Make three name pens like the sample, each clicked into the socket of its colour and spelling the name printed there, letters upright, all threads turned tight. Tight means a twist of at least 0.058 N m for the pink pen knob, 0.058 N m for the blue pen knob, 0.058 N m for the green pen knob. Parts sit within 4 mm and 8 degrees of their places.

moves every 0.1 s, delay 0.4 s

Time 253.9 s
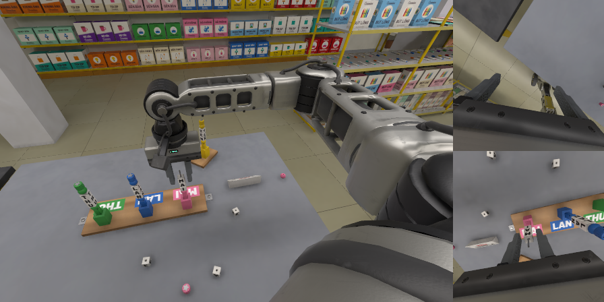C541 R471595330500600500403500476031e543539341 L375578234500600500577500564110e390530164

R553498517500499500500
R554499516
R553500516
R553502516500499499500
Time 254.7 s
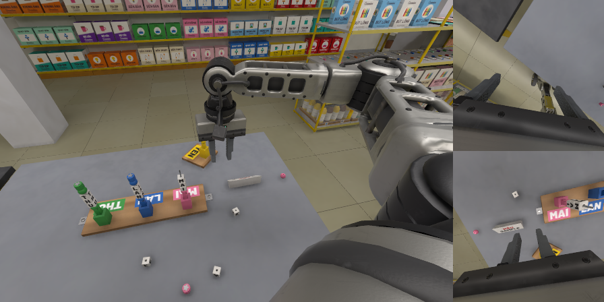C541 R499590346499600500403500475031e568536336 L375578234500600500577500564110e390530164

R545530514
R542533513
R541535513
R539536512500499500500
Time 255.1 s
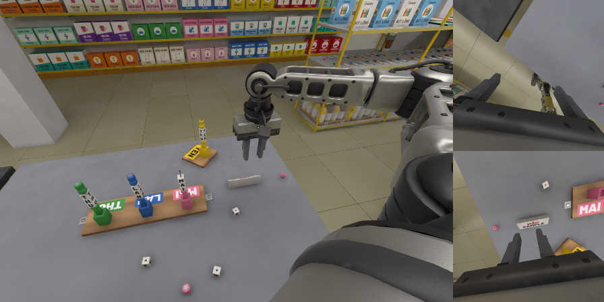C541 R518594352500600500404500473031e586536327 L375578234500600500577500564110e390530164

R533536510
R525534508
R514528504
R504521501
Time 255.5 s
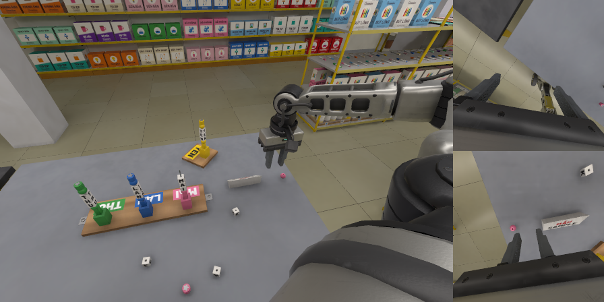C541 R539610359500600500404500473031e595535319 L375578234500600500577500564110e390530164

R500512500
hold
hold
hold
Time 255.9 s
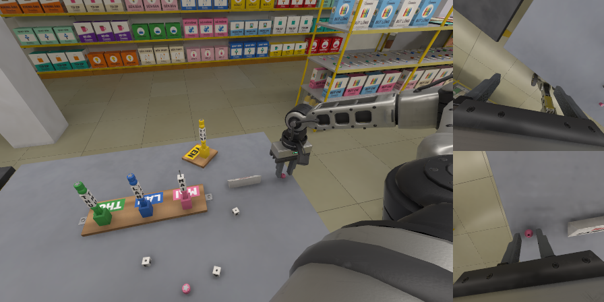C541 R548624362500600499404499472031e596536318 L375578234500600500577500564110e390530164

hold
R500500500500500500469
hold
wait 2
R499498500
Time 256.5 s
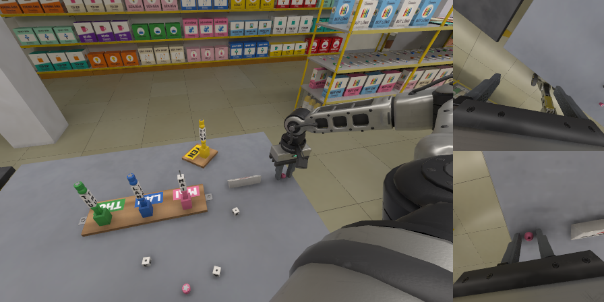C541 R547626362500600500404500472031e595537319 L375578234500600500577500564110e390530164

R492488497
R483476494
R471471489
R461472485
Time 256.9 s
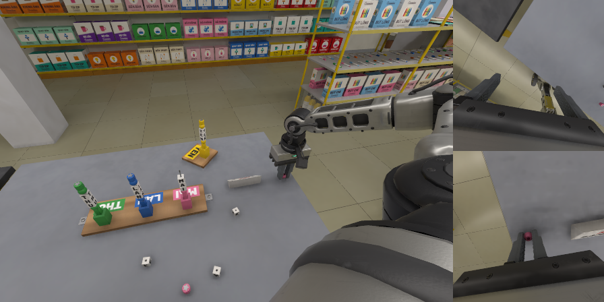C541 R548626362500600500404500472016e595537319 L375578234500600500577500564110e390530164

R454474483
R453475482e481501518
R453475481e476499520
R453476481
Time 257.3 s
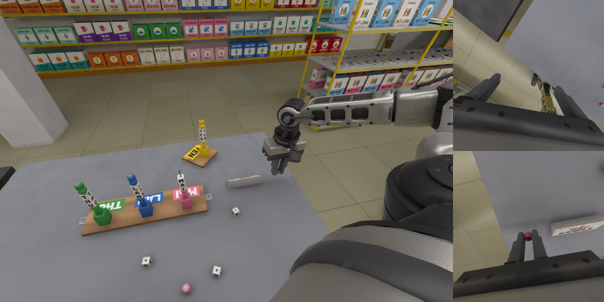C541 R538616358500600500404500472016e595536319 L375578234500600500577500564110e390530164

R453477481
R452476482
R452476482
R453476482
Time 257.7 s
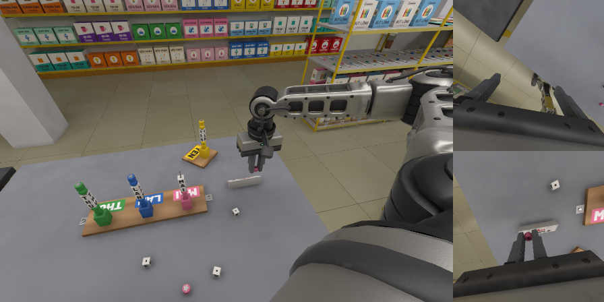C541 R521607351500600500404500472016e587537326 L375579235500600500577500564110e390530164

R453476482e455493517
R453477482
R454477482
R457479483
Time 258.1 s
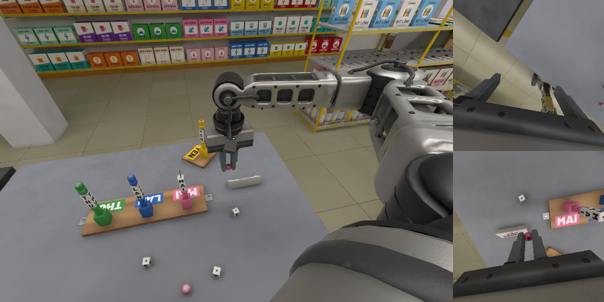C541 R498595341500600500404500472016e572538334 L375579234500600500577500564110e390530164

R468491488
R480502492
R491505497
hold
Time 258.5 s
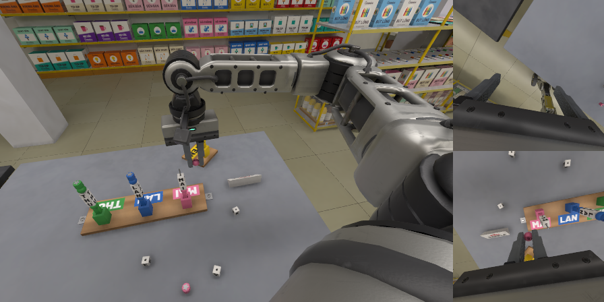C541 R481585334500600500404500472016e553533340 L375577235500600500577500564110e390529164

hold
hold
R501504500
R501507500
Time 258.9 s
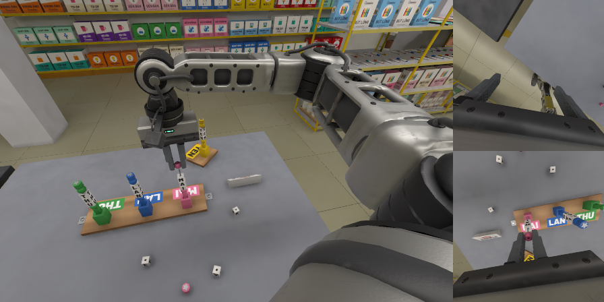C541 R471583330500600500404500472016e542533341 L375577234500600500577500564110e390529164

R501510500
R500512500
R500513500
R500512500
R500507500
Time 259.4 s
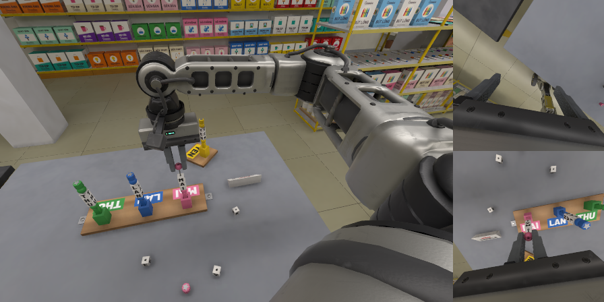C541 R471584330500600500404500472016e543533341 L375577234500600500577500564110e390529164

hold
hold
R500500500500500499513
hold
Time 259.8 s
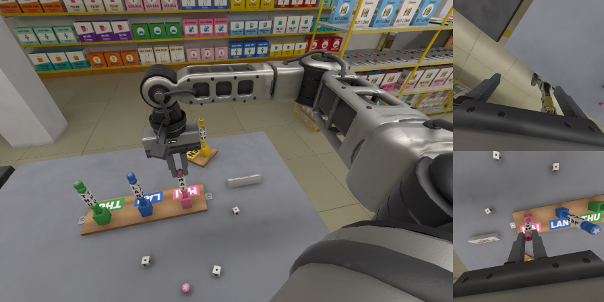C541 R471590330500600500404500472016e543536341 L375577234500600500577500564110e390529164

hold
hold
hold
hold
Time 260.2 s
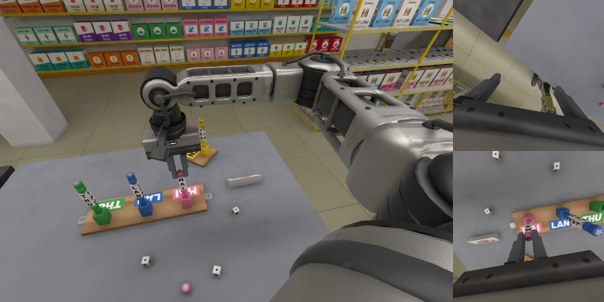C541 R471590330500600500404500472016e543536341 L375577234500600500577500564110e390529164

hold
hold
R501500494500497500500
R502499484500493500500
R504505471500489500500
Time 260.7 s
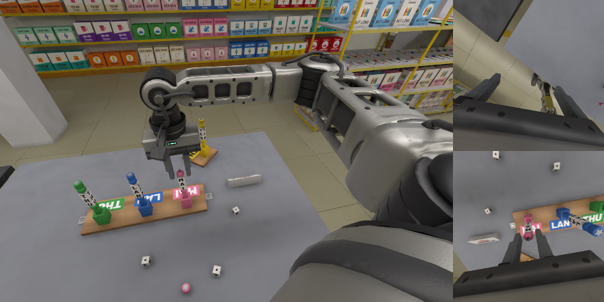C541 R471590330501600500404501472029e542536341 L375577234500600500577500564110e390529164

R505516461500485500500
R506525455500482500500
R507527453500482500500
R507527453500482500500
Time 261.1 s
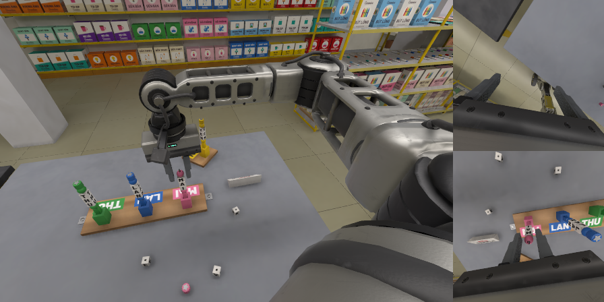C541 R472590327501600500405501468029e542536341 L375577234500600500577500564110e390529164

R507528454499482500500
R506528454499482500500
R506528455500482500500
R506528459500484500500
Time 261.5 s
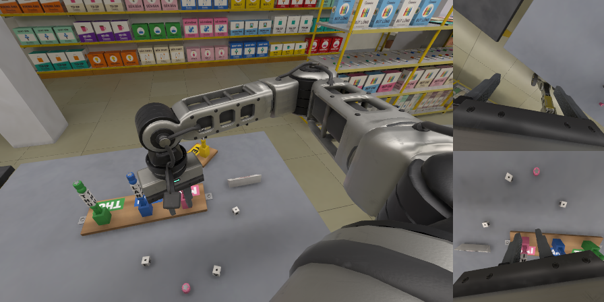C541 R474598312500600500414501448029e539541340 L375577234500600500577500564110e390529164

R505530466500487500500e479518492
R503528478499491500500
R502523490
R501515498500499501500
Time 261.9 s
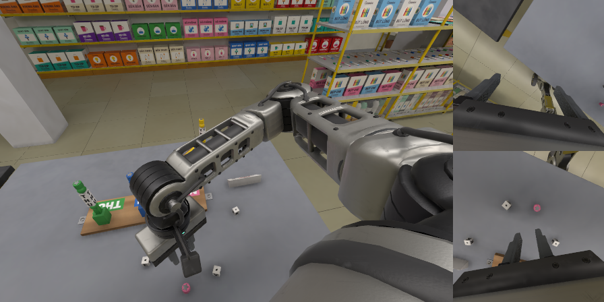C541 R478611290500600500434501425029e530549338 L375577234500600500577500564110e390529164

R500507501
hold
R500500500
hold
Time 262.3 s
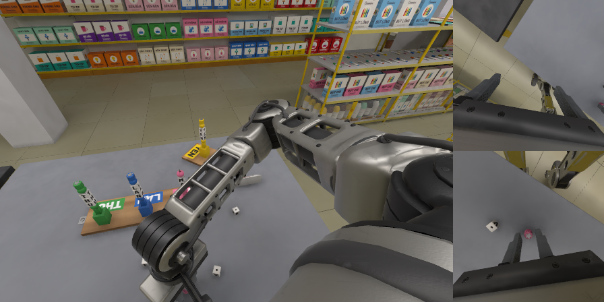C541 R479623279500600500444500417029e524556335 L375578235500600500577500564110e390529164

R500500500500500500471
hold
hold
hold
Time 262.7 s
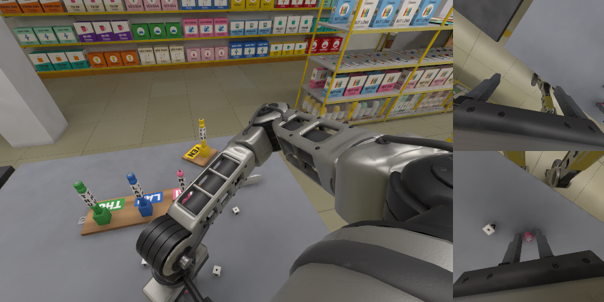C541 R479625280500600500445500417029e524557335 L375578234500600500577500564110e390529164

R500493503
R499480509
R497470519
R496466530
R495465539
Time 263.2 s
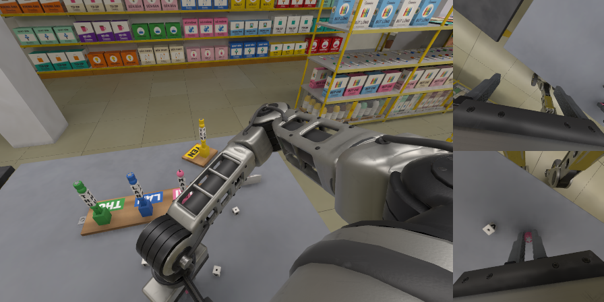C541 R479625280500600500445500417015e524557335 L375578234500600500577500564110e390529164

R494466542
R494467543
R494467543
R494467543
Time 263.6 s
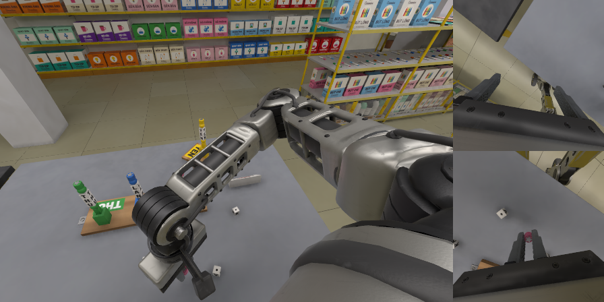C541 R478616285499600500445500417015e529549338 L375578234500600500577500564110e390529164

R494467543
R494468542
R494469542
R495478535
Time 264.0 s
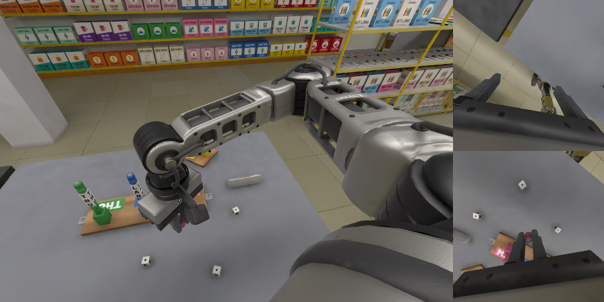C541 R475599306499600500445500417015e538539340 L375578234500600500577500564110e390529164

R497492523
R498501512
R499503505
hold
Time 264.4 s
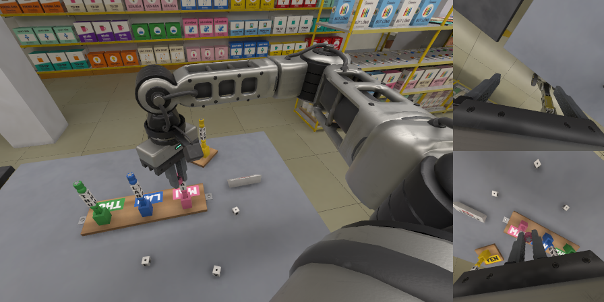C541 R472585324500600500445500417015e543532341 L375578234500600500577500564110e390529164

hold
hold
R500500500
hold
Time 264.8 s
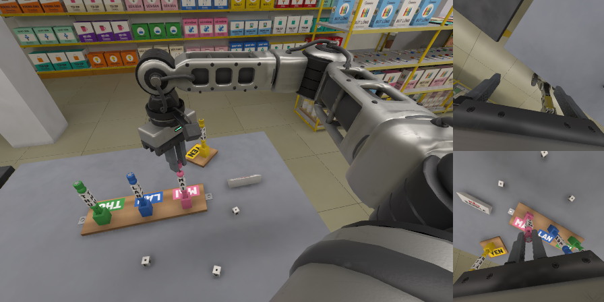C541 R471583330500600500445500417015e543532341 L375578234500600500577500564110e390529164

R500503500
R500506500
R500507500
R500505500
R500503500
R500501500
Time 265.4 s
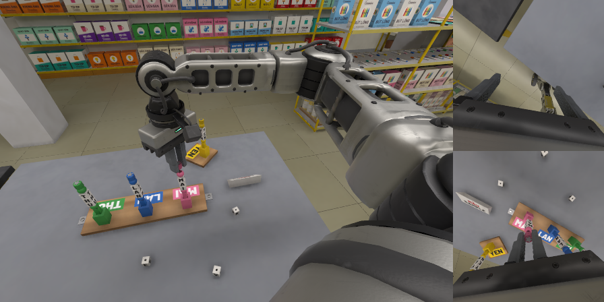C541 R471584330500600500445500417015e543532341 L375578234500600500577500564110e390529164

hold
hold
R500501500500523500500
R500501500500545500500
R500501500500554500500e501499500
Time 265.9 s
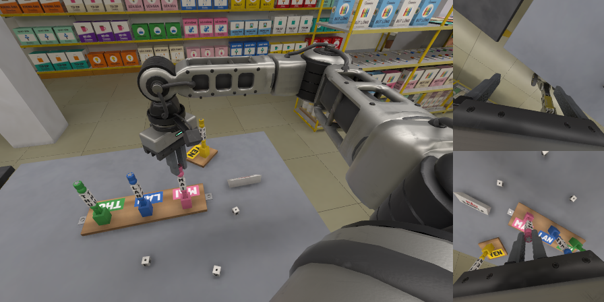C541 R471586330500600500445500417015e543533341 L375578235500600500577500564110e390529164

R500501500500554500500
R500501500500555500500
R500501500500555500500
R501501500500555500500e500497500 Le500500501
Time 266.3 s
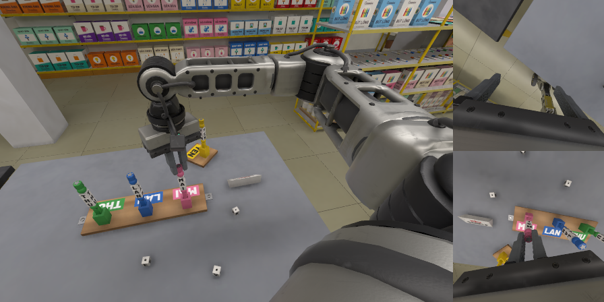C541 R471586330500600500416500446015e543533341 L375578234500600500577500564110e390529164

R501501500500555500500
R501501500500555500500
R501501500500555500500
R501501500500555500500
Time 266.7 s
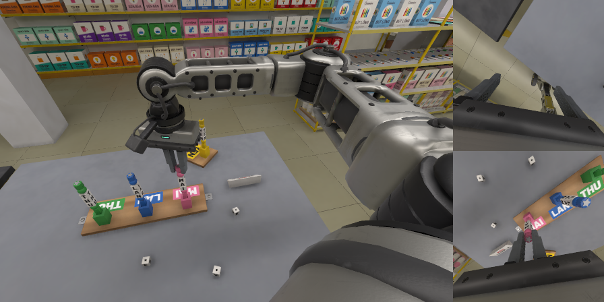C541 R471586330500600501403500524015e542533341 L375578234500600500577500564110e390529164

R501501500499554500500
R501501500499554500500e501498500
R501501500500555500500
R501501500500555499500
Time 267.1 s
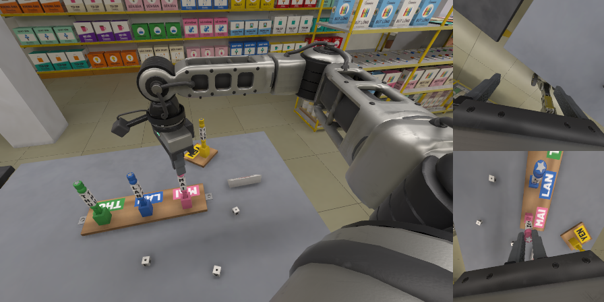C541 R471586330500600501451500587015e543532341 L375578234500600500577500564110e390529164

R501501499499555500500
R501501499500555500500
R501501499500555500500e500497500 Le501500500
R501501499499555500500
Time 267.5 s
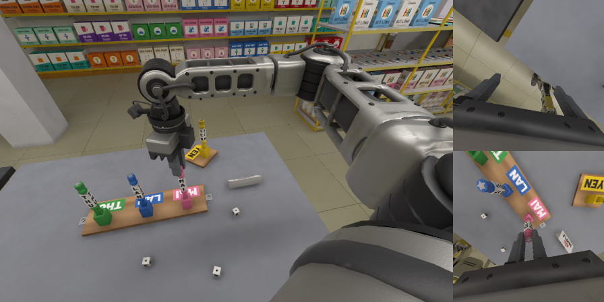C541 R471587330500600500529500596015e543533341 L375578234500600500577500564110e390529164

R501501499499555500500
R501501499499554500500
R500501499499554500500
R500501499500555500500
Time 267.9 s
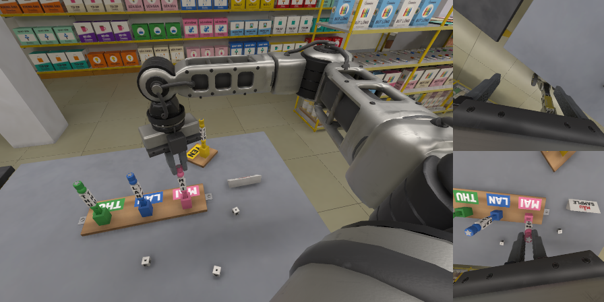C541 R471585330500600500589500545015e543531341 L375577234500600500577500564110e390528164

R500501499500555500500
R500501499500555500500e500497500
R500501499500551500500 Le499504500
R500501499500532500500
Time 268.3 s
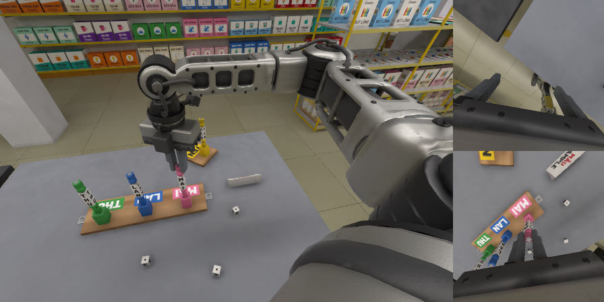C541 R471585331500600500597500477015e543531341 L375577234500600500577500564110e390528164

hold
R500501500500502501500
hold
hold
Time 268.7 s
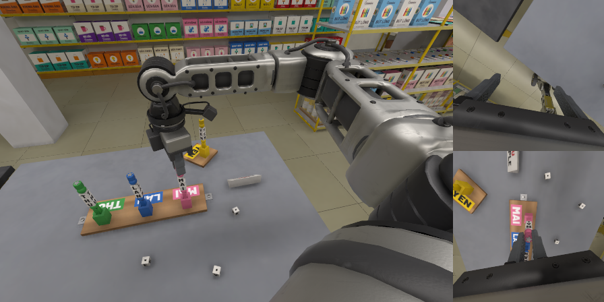C541 R471586330500600500546500411015e543531341 L375578235500600500577500564110e390529164

R500501499500499500510
hold
hold
hold
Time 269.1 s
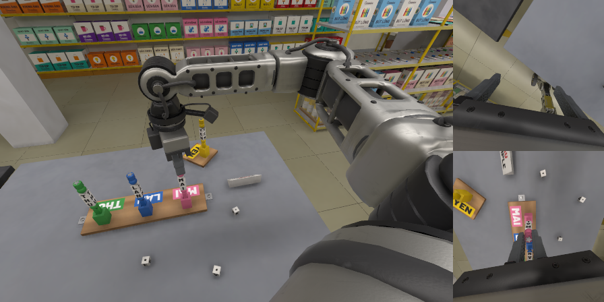C541 R471586330499600500542500409015e543531341 L375577234500600500577500564110e390530164

R500499501500496500500
R500499501500477500500
R499500500500456500500
R500500500500446500500
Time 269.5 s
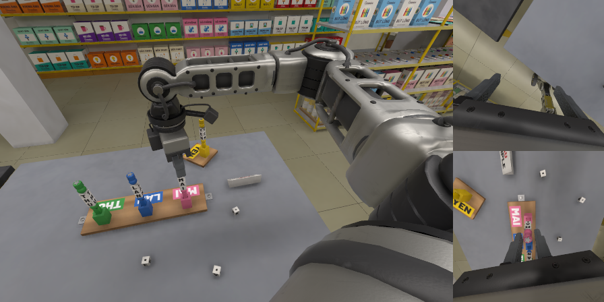C541 R471586330500600500542500409025e543531341 L375577234500600500577500564110e390530164

R500500500500444500500
R500500500500443500500
R500500500500443500500e500499500
R500500500500444500500
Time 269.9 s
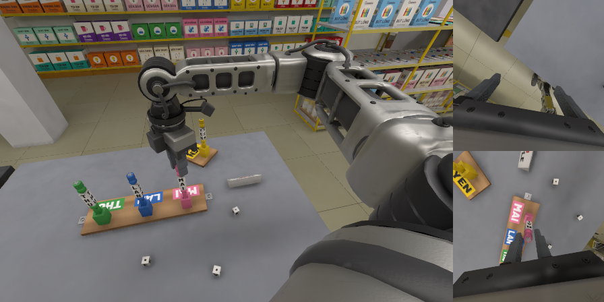C541 R471586330500600500576500436025e543531341 L375577234500600500577500564110e390530164

R500500500500444500500
R500500500500443500500
R500500500500443500500
R500500500500444500500e500498500
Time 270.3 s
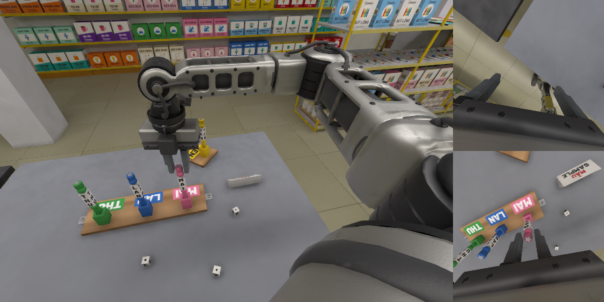C541 R471586330500600500599500513025e543532341 L375578235500600500577500564110e390530164

R500500500500444500500
R500500500500443500500
R500501500500443500500
R500500500500444500500
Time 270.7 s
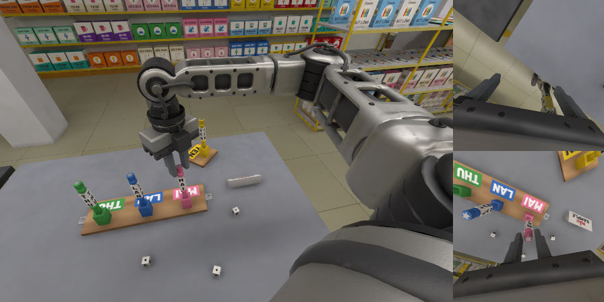C541 R471587330501600500557500582025e542533341 L375578234500600500577500564110e390530164

R500500500500444500500
R500500500500443500500
R500500500500443500500e501497500 Le500500501
R500500500500444500500
